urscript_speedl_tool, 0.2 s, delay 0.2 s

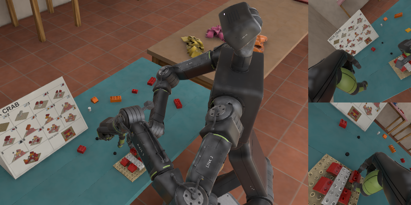R -53 1111 949, 0 100 -1, -75 1 66, 15, tips 15 26 124, 15 67 125, 7 45 63, -10 42 56, -22 42 51. L -113 829 746, 0 100 0, 75 0 -66, 22, tips 15 -21 124, 15 -73 125, 6 -44 74, -10 -40 66, -22 -40 59. Base. Camera 1164, 2 65 76, 100 -4 0

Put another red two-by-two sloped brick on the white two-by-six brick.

speedl(in_tool([0.003, -0.002, 0.024, 0.00, 0.00, 0.00]), a=5) # right
rq_move(255) # right
set_thumb([0.000, 0.000, 0.000]) # right
set_index([0.000, 0.000, 0.000]) # right
set_middle([0.000, 0.000, 0.000]) # right
set_ring([0.000, 0.000, 0.000]) # right
set_little([0.000, 0.000, 0.000]) # right
speedl(in_tool([0.000, 0.000, 0.000, 0.00, 0.00, 0.00]), a=5) # left
rq_move(194) # left
set_thumb([0.000, 0.000, 0.000]) # left
set_index([0.000, 0.000, 0.000]) # left
set_middle([0.000, 0.000, 0.000]) # left
set_ring([0.000, 0.000, 0.000]) # left
set_little([0.000, 0.000, 0.000]) # left
set_base([0.000, 0.000, 0.00])
